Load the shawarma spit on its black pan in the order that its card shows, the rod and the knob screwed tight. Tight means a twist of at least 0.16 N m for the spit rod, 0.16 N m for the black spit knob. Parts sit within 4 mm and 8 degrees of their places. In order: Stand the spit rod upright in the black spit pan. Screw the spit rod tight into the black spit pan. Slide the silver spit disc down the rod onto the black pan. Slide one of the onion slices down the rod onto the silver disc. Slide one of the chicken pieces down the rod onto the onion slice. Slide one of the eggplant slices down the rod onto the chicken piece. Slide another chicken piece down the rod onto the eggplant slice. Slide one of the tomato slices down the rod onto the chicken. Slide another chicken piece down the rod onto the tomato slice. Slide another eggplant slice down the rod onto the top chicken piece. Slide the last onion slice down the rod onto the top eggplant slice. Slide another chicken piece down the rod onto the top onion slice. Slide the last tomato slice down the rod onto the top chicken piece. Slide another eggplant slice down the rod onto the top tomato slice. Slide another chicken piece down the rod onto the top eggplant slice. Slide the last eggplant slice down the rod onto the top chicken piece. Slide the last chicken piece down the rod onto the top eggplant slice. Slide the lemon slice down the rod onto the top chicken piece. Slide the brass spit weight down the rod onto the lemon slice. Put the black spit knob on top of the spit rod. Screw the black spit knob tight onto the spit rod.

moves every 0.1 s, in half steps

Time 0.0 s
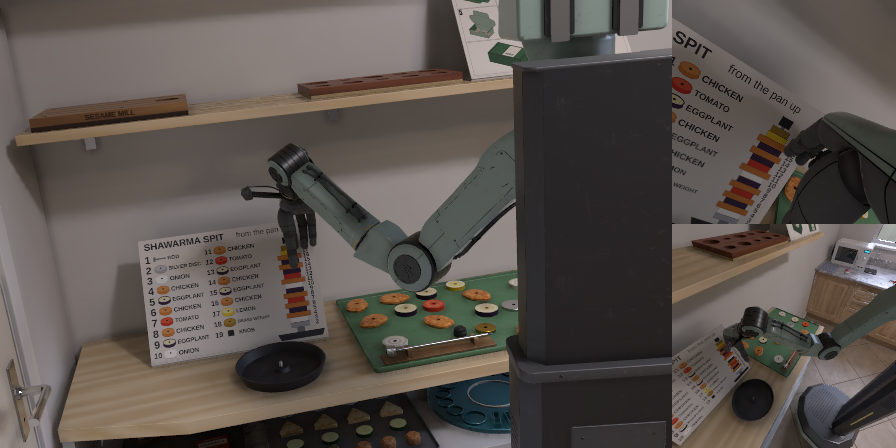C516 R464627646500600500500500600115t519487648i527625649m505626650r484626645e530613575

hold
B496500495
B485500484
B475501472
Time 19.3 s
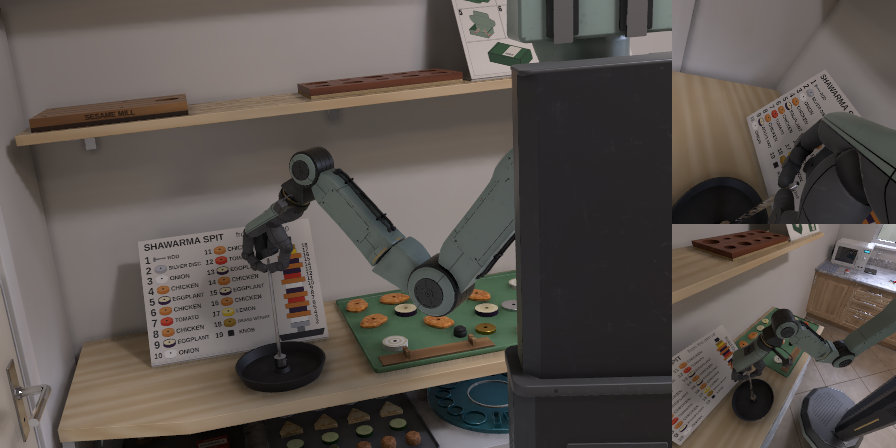C516 R453625609500600499420500560000t522545629i527566631m508554576r487552567e538620559

R504500498502584499500
R504500498501584497500
R504500498499584498500
R504500498499586498500
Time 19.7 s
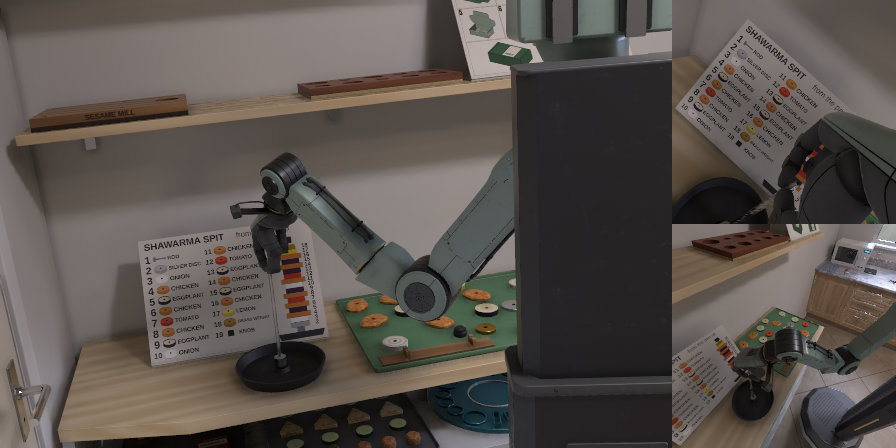C516 R454625609499600500473500596000t523545629i527566630m508554576r487552567e531618552

R504500498499580498500t502510495i500488492
R504500498499556498500t501504499i500496498
R504500498499526498500t500499500i501500500
R504502500499492498500i502501500
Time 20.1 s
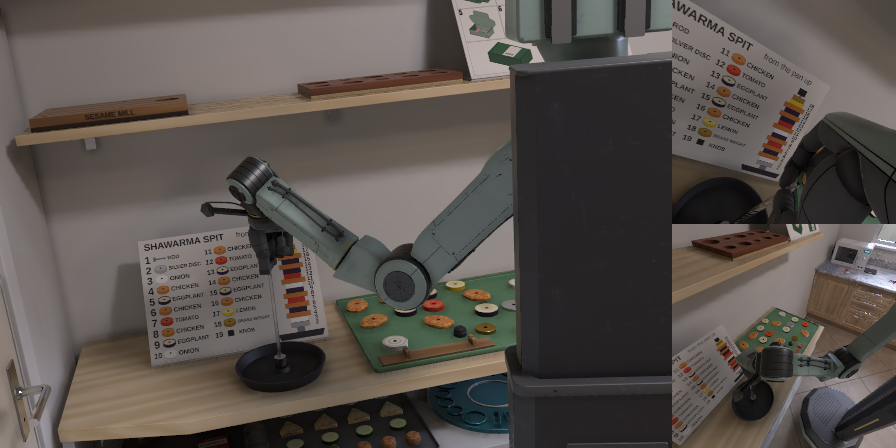C516 R454625609500600500516500599000t523545629i526567631m508554576r487552567e523611551

R503504501499462498500i501501500
R501506502500436500500t500499500i501501500
R499508503501420502500t500502499i499499500m500499513r500497512
R501506502501428502500t500508496i499493496m500499511r500497510
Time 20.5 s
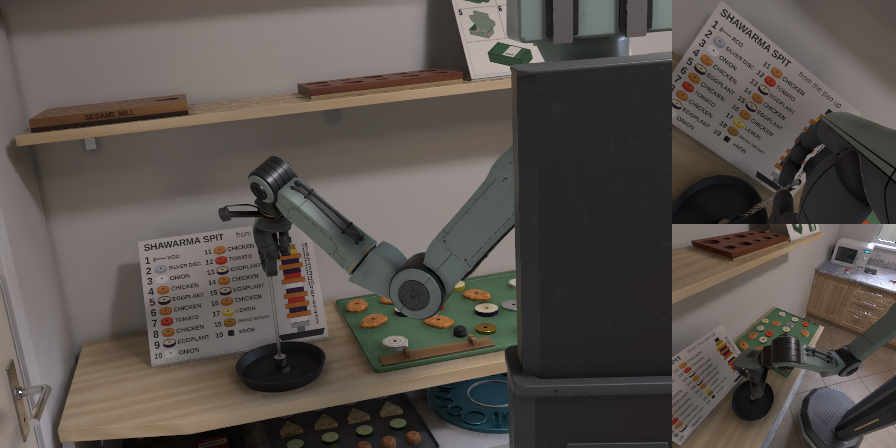C516 R454627609501600500473500596000t523543629i527568631m508553578r487551570e531618552

R501504502499446503500t501514493i500488493m500500506r500499505
R500502500498470501500t502515492i502487492m500500496r500500497
R500500500500488500500m500500496
Rt501513493m500500496r500500497
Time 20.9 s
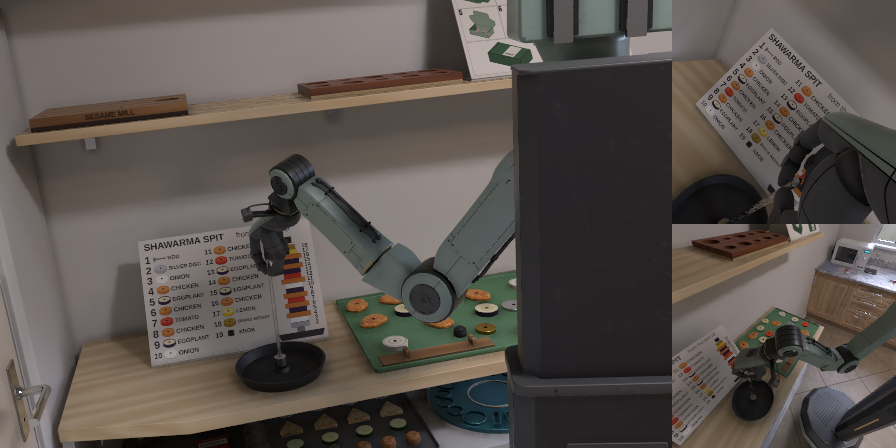C516 R454627610501600500450500587000t523546628i529567630m508552582r487549574e535620554

Rm500500496r500501497
R497500499498500501500t501513493i497488493r500501497
R497500499498510501500m500500497r500501497
R500502500500522500500
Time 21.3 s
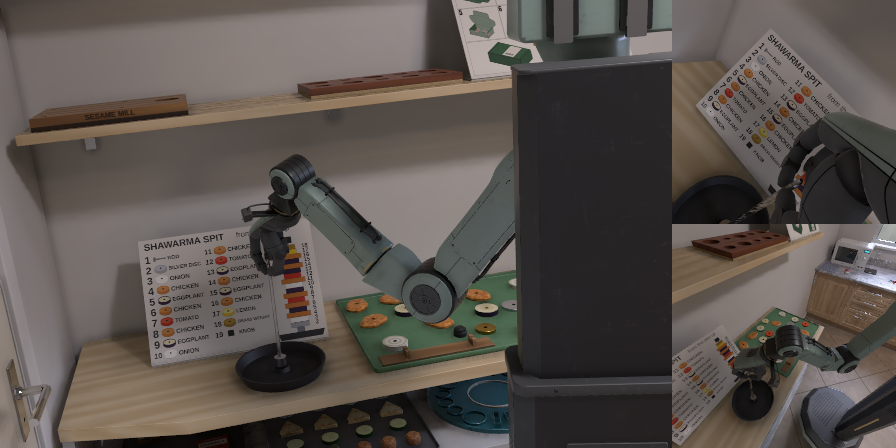C516 R454627609500600500453500588000t521546628i526567630m508552578r487550570e535620553

R503502501500542500500t503513493m500501498r500501498
R504502500499560498500
R504502498499568498500
R504500498499566498500
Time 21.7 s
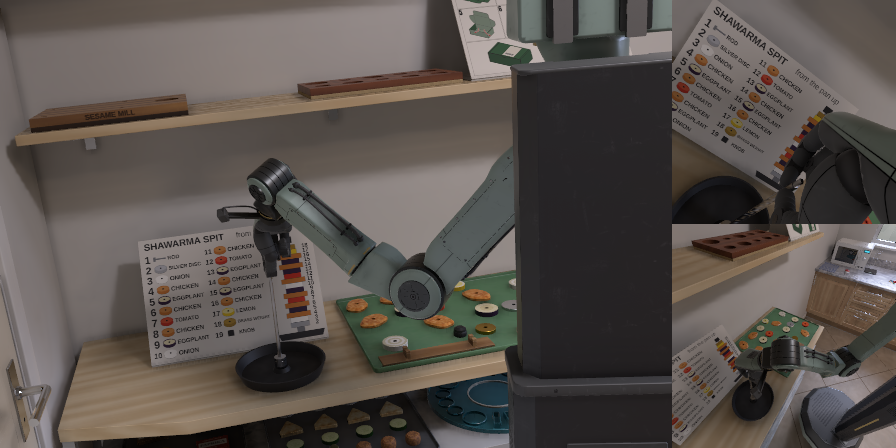C516 R454627609499600500492500600000t522546628i525567630m508553576r487551568e528616551

R504500498499550498500
R504500498499528498500
R504500500500512500500
hold
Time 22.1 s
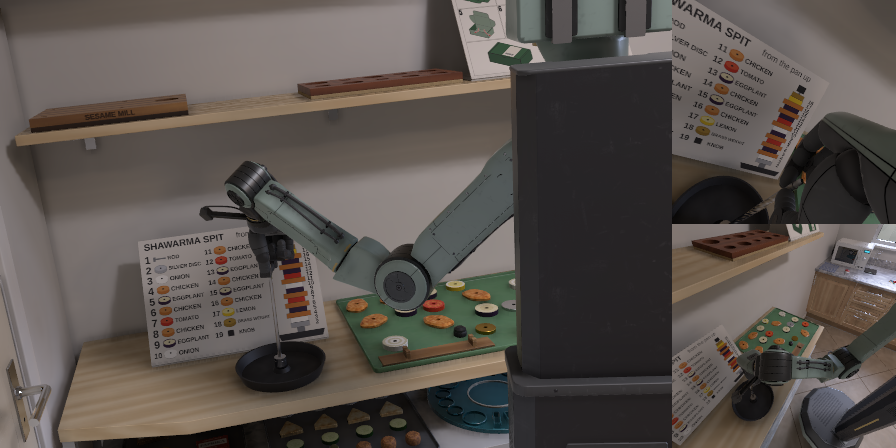C516 R454627609500600501518499598000t522545628i525567630m508553576r487551568e523612551

hold
R502498499500500500500
hold
hold
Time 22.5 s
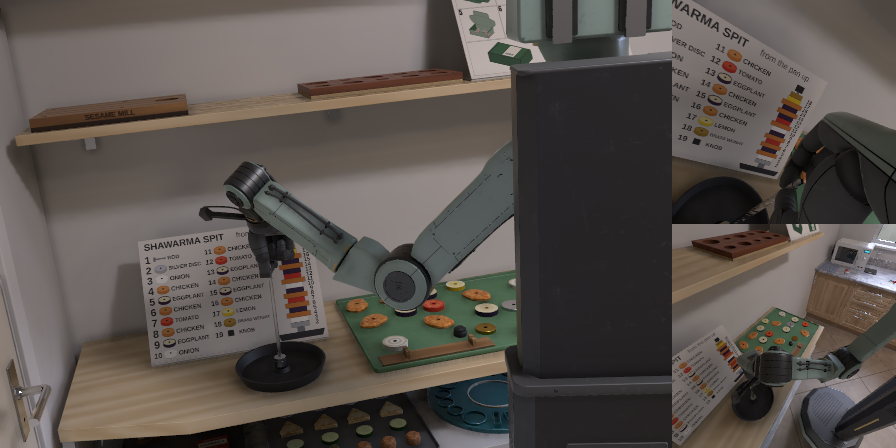C516 R454627609500600501519499598000t522546628i525567631m508553576r487551568e523612551

hold
R502498499500500500500
hold
hold
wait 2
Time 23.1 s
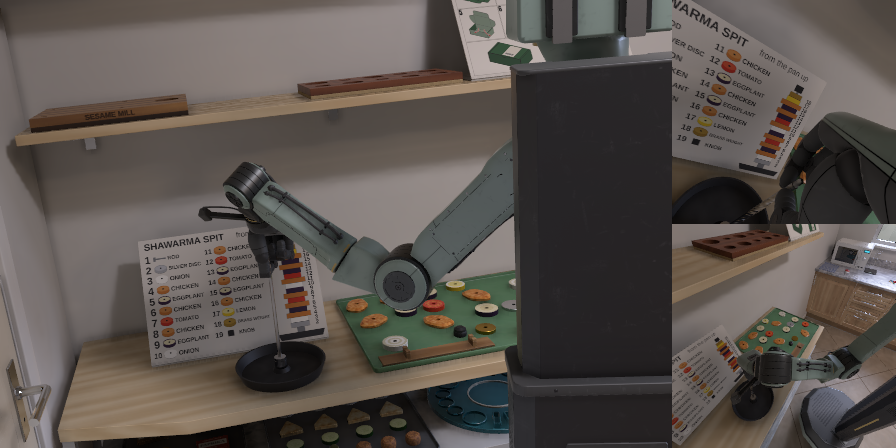C516 R454627609500600502519498598000t522546628i525567631m508553576r487551568e523611551

R503500501498492501500t501507497i501493496
R504500500496484502500t500499500i500499500
R504506500497480510500i500501500
R504512500499478520500t500499500
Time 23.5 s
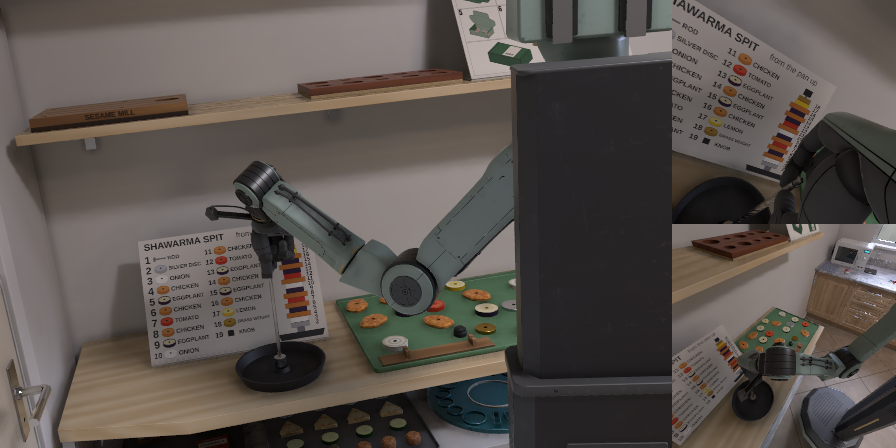C516 R454628609495600500508500600000t522544628i525568631m508553576r487551568e526614551

R503518501501472528500i500501500
R501522502500466532500t500499500i500501500
R501526502498462531500t500495500i499506500m500500501r500500501
R501530502495460530500t500490501i498511499m500499506r500498505
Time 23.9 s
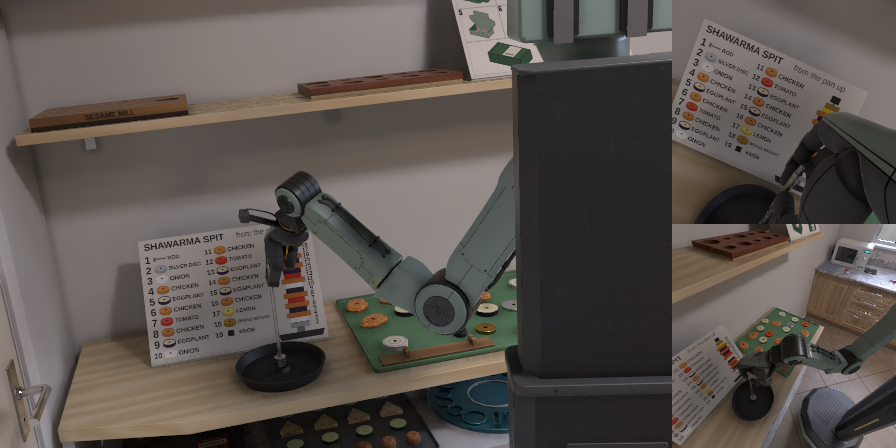C516 R453633609474597495482501598002t522541628i524572631m508553577r487551569e540624550

R501536502495458524500t500488500i498512500m500498509r500499506
R501542502496454517500t501489500i499510500m500499509r500499507
R499546503497452510500m500500507r500499506
R499550503500452504500r500499505
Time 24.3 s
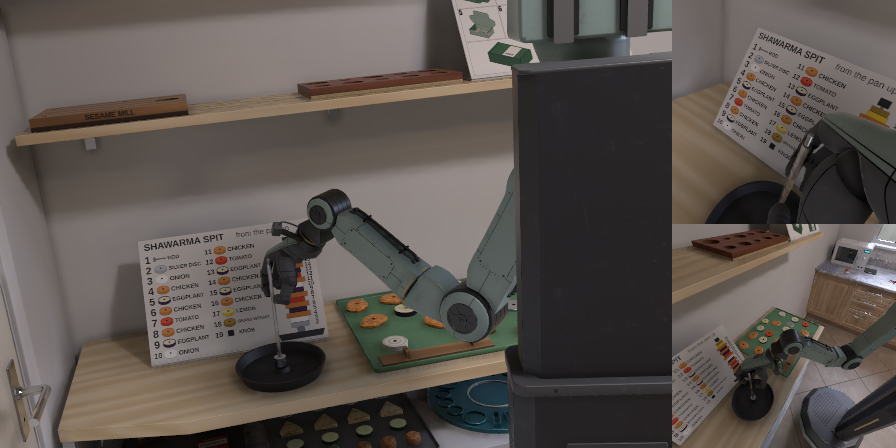C516 R453643609470594482450501586020t523529629i523584630m508552588r487549577e551629551

R499552503501450502500t500499500m500501503
R499552503501450502500
R499550503499452503500r500500501
R498550501499452503500
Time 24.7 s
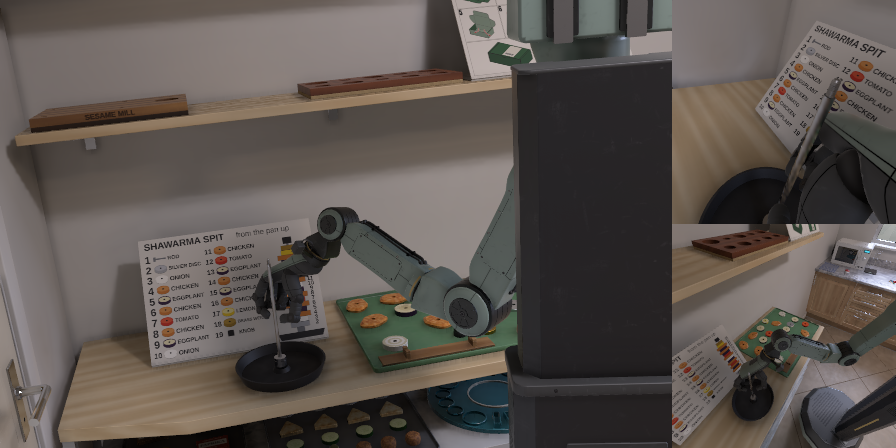C516 R453655608479593471422501562021t522528628i523584630m508553590r487549580e554629556

R496552502502452504500
R498552501501452502500
R499550503501450502500
R497550503501452502500
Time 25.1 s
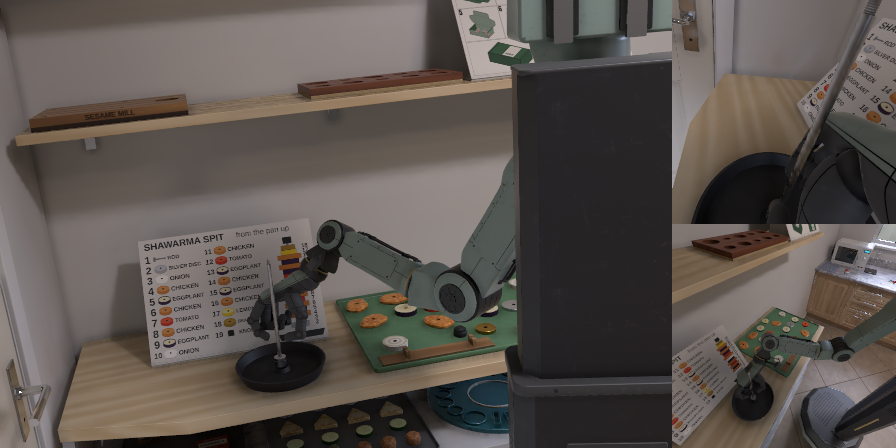C516 R453667608490593466404501529021t522528628i523584630m508553590r487549580e551625563

R498552501501456502500
R498552501500460500500
R498544501500468500500
R498534501501476502500
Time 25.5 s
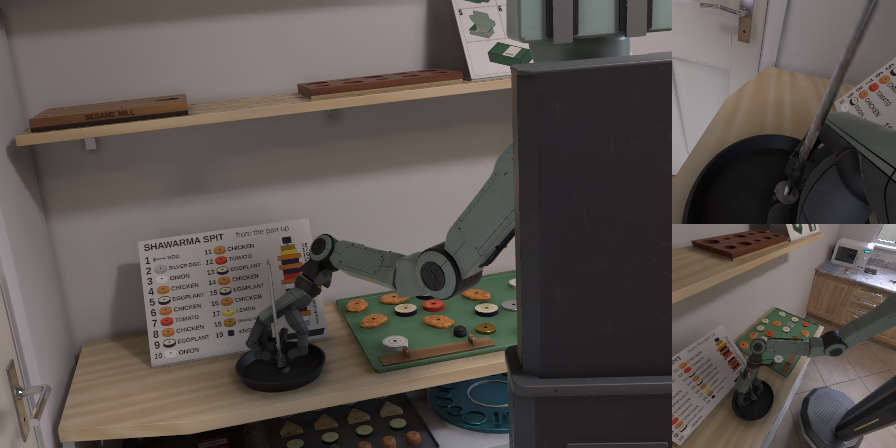C516 R453678608500593464400501501021t522528628i523584630m508553590r487549580e544617572

R500522500501486502500
hold
hold
hold
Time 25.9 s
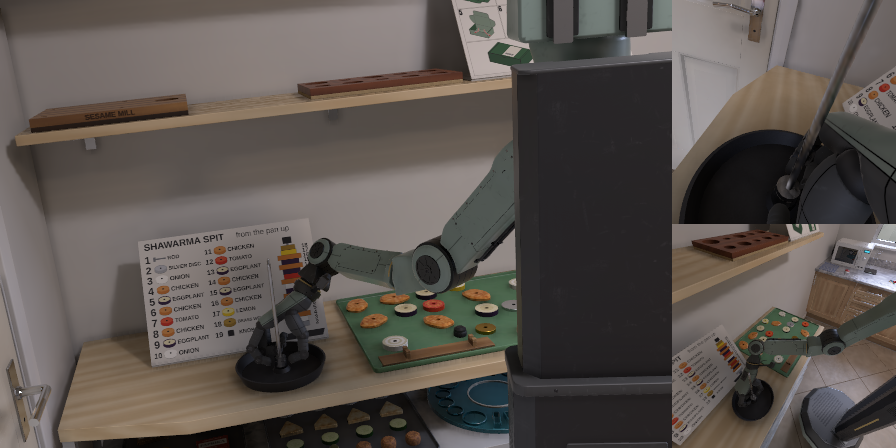C516 R453680608501593464400500497021t522528628i523584630m508553590r487549580e542615574

R502502499i500499500
Rt500504500i500496500
R500502500t500505500i501495500
R500502500i501495500
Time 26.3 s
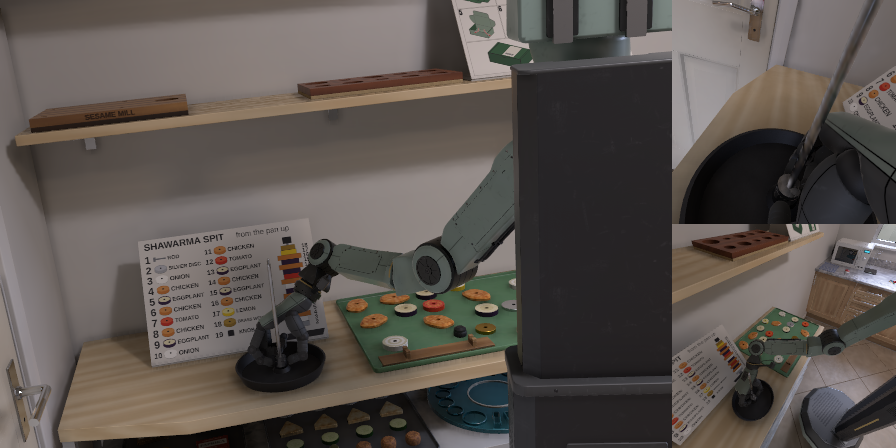C516 R453680608501593464400500497015t522532629i523580630m508553590r487549580e542615574

Ri501495500
R500500500500502500500t500502500i500495500
R500500500500512500500i500495500
R503500501500524500500i499500500
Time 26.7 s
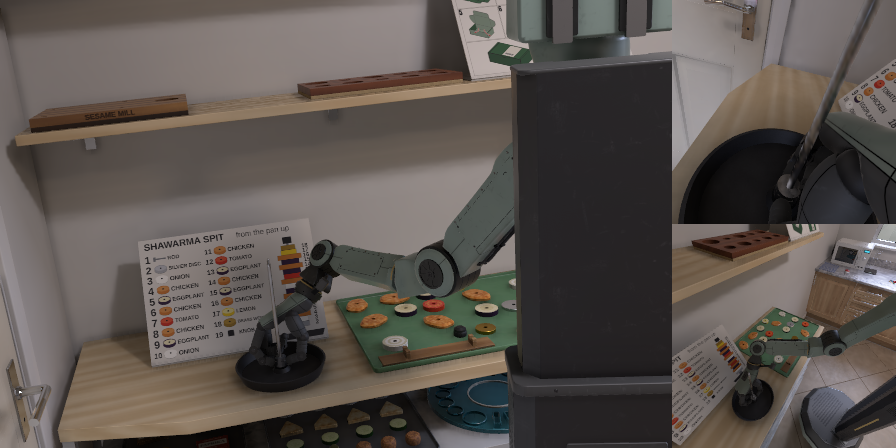C516 R453680608499593464400500503011t522534629i524575631m508553590r487549580e543616573

R504500500500542500500t500502499i500497498m500500499r500500499
R504500498500556500500t500506497i501493496m500499496r500500496
R504500498500562500500t501508496i502489495
R504500498500562500500t501507497m500500496r500500496
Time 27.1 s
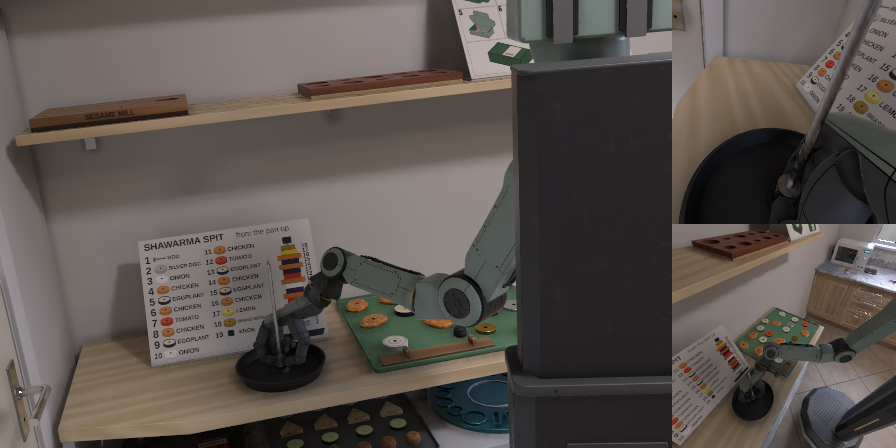C516 R453680608485593467410501544009t522536628i524575630m508552586r487549576e553627561

R504500498500558500500t501508497i502489495m500500496r500500497
R504500498501554502500m500500496r500500497
R504500498500552500500m500500496r500500497
R504500498500552500500t501508497m500500496r500501497
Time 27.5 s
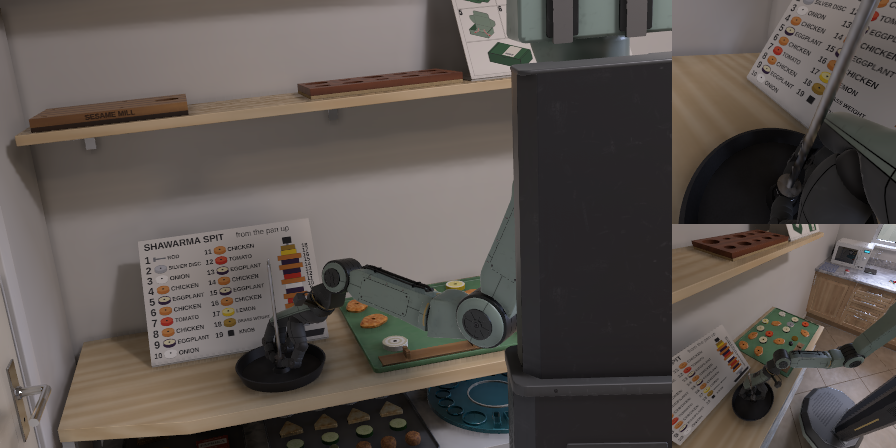C516 R453680609472593476436501577009t522536628i524575630m508552581r487549572e559632550

R504500498502552499500
R504500498502552499500m500500496r500501497
R504500498500550500500
R503500497500550500500
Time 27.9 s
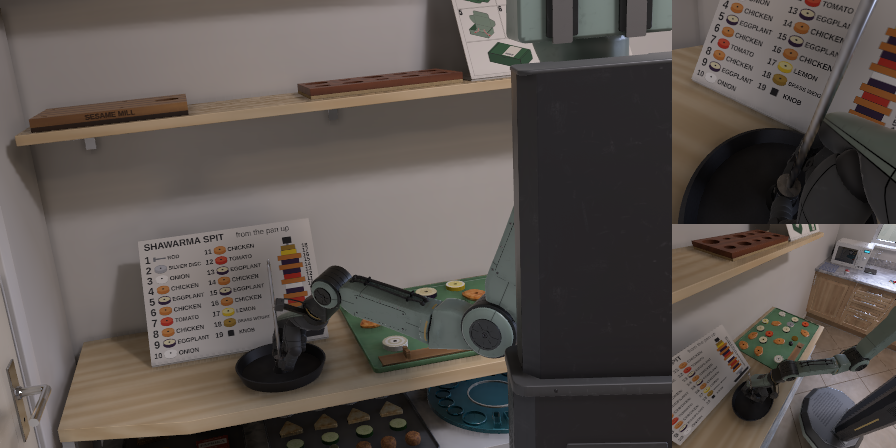C516 R453680609465593489471500596009t523536628i524575630m508552577r487550569e560634544

R503500497499552498500m500502499r500501498
R503500497499554498500
R503500497500556500500
R503500497500560500500
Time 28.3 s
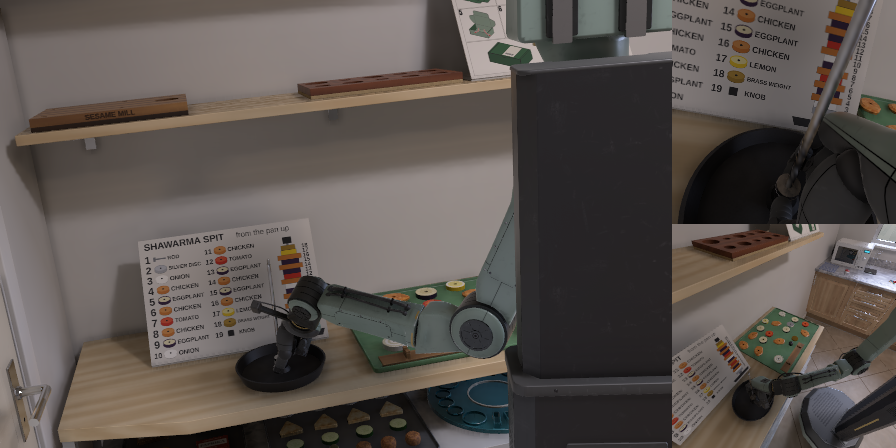C516 R453680609464593505513500599010t523536628i524575630m508554576r487551567e554633542

R503500497499564498500
R502500495499568498500
R500500496499570498500
R500500496499566498500
